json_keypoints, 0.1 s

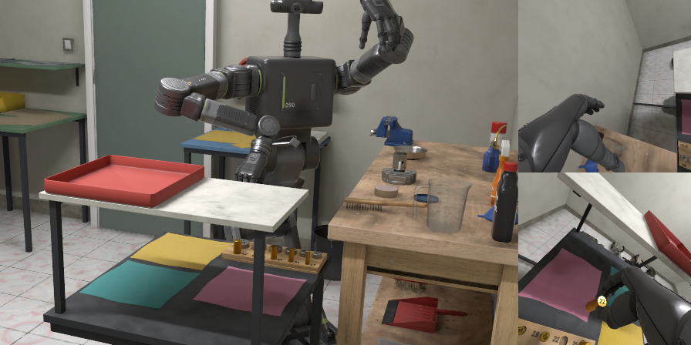R 397 -318 225, 0 0 -100, 63 -78 1, 14, tips 15 31 124, 24 61 126, 6 60 125, -10 43 56, -22 42 51. L 505 -10 680, 0 0 -100, -100 0 0, 96, tips 15 12 123, 21 -106 124, 4 -106 125, -13 -107 122, -28 -104 102. Base. Camera 2014 -1050 767, -88 41 -25, 41 91 3
{"right": {"points": [396.8, -317.1, 344.7, 386.6, -304.5, 224.6, 407.9, -330.8, 224.8], "thumb": [14.7, 31.3, 124.1], "index": [23.7, 60.6, 125.6], "middle": [6.3, 59.6, 125.5], "ring": [-10.0, 43.0, 56.1], "little": [-21.9, 41.8, 51.0]}, "left": {"points": [505.1, -10.7, 799.8, 446.6, -10.3, 680.1, 562.6, -10.3, 679.6], "thumb": [15.0, 12.0, 123.1], "index": [21.1, -105.7, 124.2], "middle": [4.0, -106.2, 125.3], "ring": [-12.5, -106.9, 121.5], "little": [-28.1, -104.4, 102.2]}, "base": [0.0, 0.0, 0.000]}

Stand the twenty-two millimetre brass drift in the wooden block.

{"right": {"points": [381.3, -308.2, 303.4, 375.7, -300.6, 183.3, 387.6, -316.7, 183.4], "thumb": [16.6, 47.9, 119.1], "index": [22.0, 51.3, 122.5], "middle": [6.1, 52.7, 122.7], "ring": [-10.1, 43.2, 55.8], "little": [-21.5, 41.8, 51.2]}, "left": {"points": [505.2, -10.7, 799.7, 446.6, -10.2, 680.0, 562.6, -10.1, 679.5]}}
